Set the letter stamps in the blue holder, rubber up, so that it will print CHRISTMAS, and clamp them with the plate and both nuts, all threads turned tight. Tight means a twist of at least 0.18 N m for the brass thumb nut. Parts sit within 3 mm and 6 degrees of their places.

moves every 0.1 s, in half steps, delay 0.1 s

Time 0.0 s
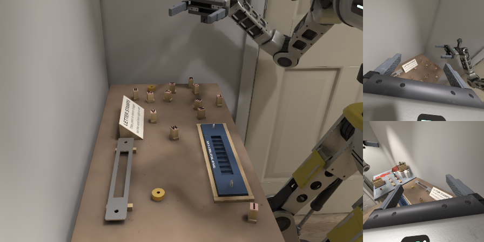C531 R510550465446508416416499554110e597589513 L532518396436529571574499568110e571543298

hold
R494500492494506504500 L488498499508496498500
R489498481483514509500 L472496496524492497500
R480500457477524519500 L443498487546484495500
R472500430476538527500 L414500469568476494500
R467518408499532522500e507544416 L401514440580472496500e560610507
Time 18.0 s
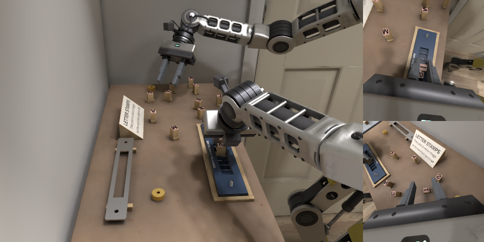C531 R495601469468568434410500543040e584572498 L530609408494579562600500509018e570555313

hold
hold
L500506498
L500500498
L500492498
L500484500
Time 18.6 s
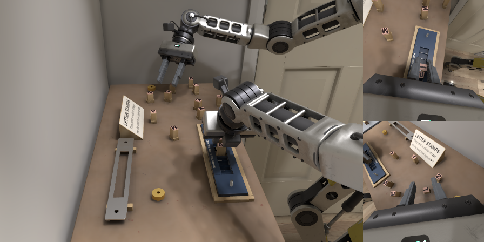C531 R495601469468568434410500543040e584572499 L530608408494579561600500509017e570555313

L500484500
L500492500
hold
hold
L500502500
L500506500500502498500
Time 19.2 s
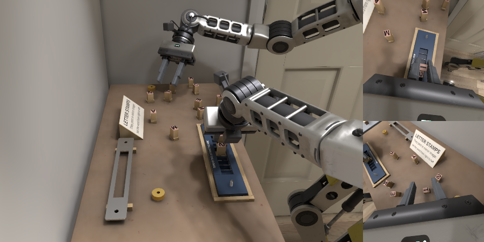C531 R495601469468568434410500543040e584572499 L530607408494579561600500509017e570554313

L500512502
L500516502
L500518500
L500516500
L500516498
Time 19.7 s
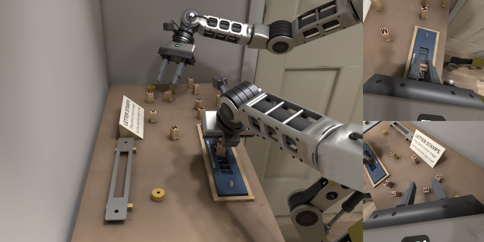C531 R495601469468568434410500543040e584572498 L530609408495579562600500508018e570555314

hold
hold
hold
L502508500
L502502500
L502494500
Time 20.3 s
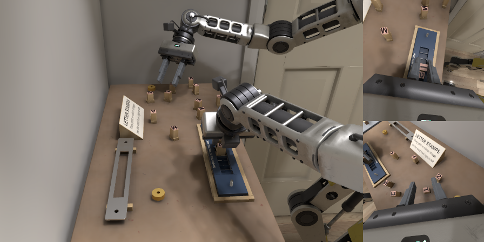C531 R495601469468568434410500543040e584572498 L530610408495579561600500508018e570556314

L502486500
L500486500
L500492500
hold
hold
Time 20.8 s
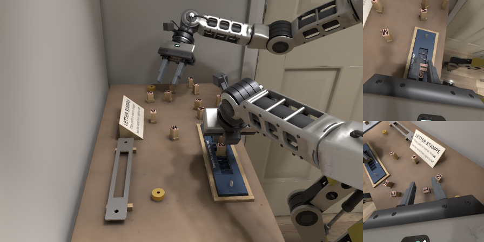C531 R495601469468568434410500543040e584572499 L530607408496579561600500508018e570555313

hold
L500494500
L498486500
L492476500
L480472497
L450472495e483484515
